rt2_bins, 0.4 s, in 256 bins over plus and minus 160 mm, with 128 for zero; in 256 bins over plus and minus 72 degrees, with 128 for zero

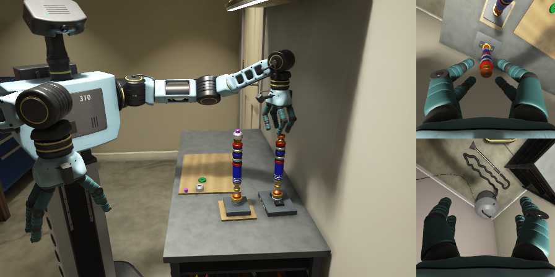R 530 -172 312, 0 0 -100, 0 100 0, 112, tips 19 -66 131, 19 66 131, -19 66 131, -19 -66 131. L 515 522 315, 2 0 -100, -97 25 -1, 37, tips 19 26 131, 19 -27 131, -19 -26 131, -19 26 131. Base. Camera 1080 -300 658, -70 62 -36, 67 74 -2

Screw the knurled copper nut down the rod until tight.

0 128 128 128 128 128 128 0 128 128 128 128 128 128 128 128 128 128 128 128 128 127 128 128 129 129 171 128 128 128 128 128 128 128 128 128 128 128 128 128 128 128
